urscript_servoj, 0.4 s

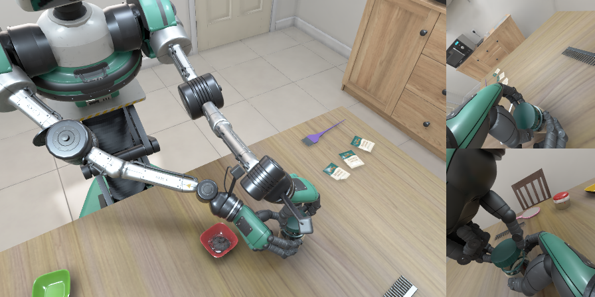R joints 74 -17 -79 32 -4 -20 142, 689 262 48, 28 85 -44, 95 -31 0, 51, tips 15 12 124, 24 78 125, 6 79 125, -10 41 57, -22 41 52. L joints 81 -1 -12 36 -27 -107 88, 687 268 103, -3 0 -100, 0 -100 0, 48, tips 15 -12 125, 24 -76 125, 7 -76 125, -10 -42 56, -22 -42 51. Torso joints 172. Camera 948 -73 737, -60 35 -72, 50 86 0
servoj([1.2977, -0.3006, -1.3864, 0.5668, -0.0646, -0.3419, 2.4849]) # right
rq_move(119) # right
set_thumb([0.015, 0.012, 0.124]) # right
set_index([0.024, 0.078, 0.125]) # right
set_middle([0.006, 0.079, 0.125]) # right
set_ring([-0.010, 0.041, 0.057]) # right
set_little([-0.022, 0.041, 0.052]) # right
servoj([1.4067, -0.0253, -0.2143, 0.6355, -0.4735, -1.8727, 1.5279]) # left
rq_move(126) # left
set_thumb([0.015, -0.012, 0.125]) # left
set_index([0.024, -0.076, 0.125]) # left
set_middle([0.007, -0.076, 0.125]) # left
set_ring([-0.010, -0.042, 0.056]) # left
set_little([-0.022, -0.042, 0.051]) # left
set_torso([0.172])

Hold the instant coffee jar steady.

servoj([1.2994, -0.3059, -1.3873, 0.5560, -0.0600, -0.3372, 2.4825]) # right
rq_move(157) # right
set_thumb([0.018, 0.053, 0.113]) # right
set_index([0.022, 0.057, 0.121]) # right
set_middle([0.005, 0.058, 0.119]) # right
set_ring([-0.011, 0.042, 0.056]) # right
set_little([-0.022, 0.041, 0.051]) # right
servoj([1.3853, -0.0221, -0.2153, 0.6370, -0.4701, -1.8413, 1.5228]) # left
rq_move(166) # left
set_thumb([0.019, -0.054, 0.113]) # left
set_index([0.022, -0.055, 0.120]) # left
set_middle([0.006, -0.055, 0.118]) # left
set_ring([-0.011, -0.042, 0.056]) # left
